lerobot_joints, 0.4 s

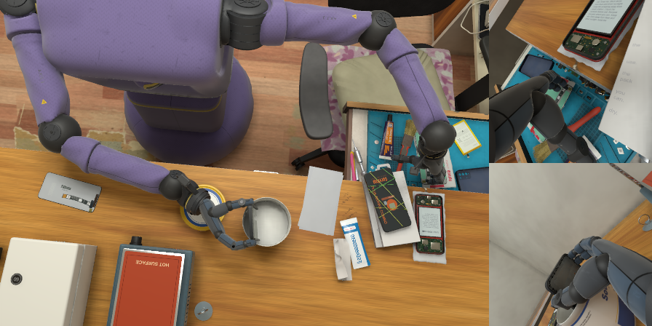R joints 94 -14 -92 63 127 23 46, 595 305 227, -13 97 20, 99 14 0, 71, tips 16 -2 106, 26 85 107, 7 85 107. L joints -43 77 64 78 71 -80 52, 392 733 53, -9 -34 -94, -25 -90 35, 83, tips 17 28 93, 26 -109 95, 7 -109 95. Torso joints 125. Camera 686 295 1111, -24 -1 -97, -10 100 1
{"right_j1.pos": 94.2, "right_j2.pos": -13.9, "right_j3.pos": -92.2, "right_j4.pos": 62.9, "right_j5.pos": 127.2, "right_j6.pos": 22.5, "right_j7.pos": 46.2, "right_grip.pos": 86, "right_thumb_x.pos": 16.2, "right_thumb_y.pos": -1.9, "right_thumb_z.pos": 105.9, "right_index_x.pos": 26.3, "right_index_y.pos": 84.9, "right_index_z.pos": 106.6, "right_middle_x.pos": 7.2, "right_middle_y.pos": 84.9, "right_middle_z.pos": 106.6, "left_j1.pos": -42.6, "left_j2.pos": 77.4, "left_j3.pos": 64.0, "left_j4.pos": 77.8, "left_j5.pos": 70.7, "left_j6.pos": -80.3, "left_j7.pos": 51.9, "left_grip.pos": 100, "left_thumb_x.pos": 16.8, "left_thumb_y.pos": 27.8, "left_thumb_z.pos": 93.1, "left_index_x.pos": 26.3, "left_index_y.pos": -109.2, "left_index_z.pos": 95.0, "left_middle_x.pos": 7.2, "left_middle_y.pos": -109.2, "left_middle_z.pos": 95.0, "t1.pos": 124.5}

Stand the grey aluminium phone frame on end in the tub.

{"right_j1.pos": 94.2, "right_j2.pos": -13.8, "right_j3.pos": -92.2, "right_j4.pos": 62.9, "right_j5.pos": 127.1, "right_j6.pos": 22.4, "right_j7.pos": 46.3, "right_grip.pos": 95, "right_thumb_x.pos": 16.1, "right_thumb_y.pos": -6.0, "right_thumb_z.pos": 105.7, "right_index_x.pos": 26.3, "right_index_y.pos": 89.2, "right_index_z.pos": 106.8, "right_middle_x.pos": 7.2, "right_middle_y.pos": 89.3, "right_middle_z.pos": 106.8, "left_j1.pos": -42.6, "left_j2.pos": 77.4, "left_j3.pos": 64.1, "left_j4.pos": 77.8, "left_j5.pos": 70.7, "left_j6.pos": -80.3, "left_j7.pos": 51.9, "left_grip.pos": 100, "left_thumb_x.pos": 16.2, "left_thumb_y.pos": 27.7, "left_thumb_z.pos": 92.9, "left_index_x.pos": 26.3, "left_index_y.pos": -109.2, "left_index_z.pos": 95.0, "left_middle_x.pos": 7.2, "left_middle_y.pos": -109.7, "left_middle_z.pos": 95.3, "t1.pos": 124.5}
